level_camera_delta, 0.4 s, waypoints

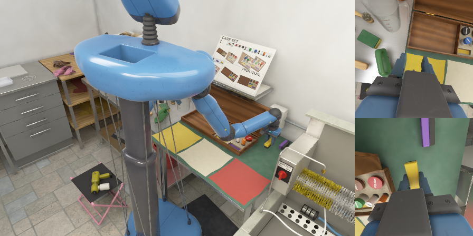R 580 1014 1248, 11 99 11, 70 0 -71, 27. L -5 878 1523, 42 83 37, 67 0 -75, 44. Base. Camera 1949, 0 56 83, 100 0 0

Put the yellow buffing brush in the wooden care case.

R430496454500455500494 L500500500500500500500 B500500500
